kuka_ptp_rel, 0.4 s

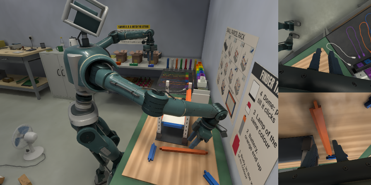R joints 71 66 -89 60 -78 95 -155, 395 -507 71, -36 23 -91, -54 -84 0, 41. L joints 109 36 -101 74 -75 95 -50, 550 228 302, 1 0 -100, 100 5 1, 21. Torso joints 421. Base. Camera -61 -939 645, 35 82 -45, 91 -41 -3

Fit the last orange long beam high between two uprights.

R: PTP_REL {A1 -3.84, A2 -2.56, A3 -0.36, A4 -3.92, A5 0.48, A6 -3.75, A7 -2.27}
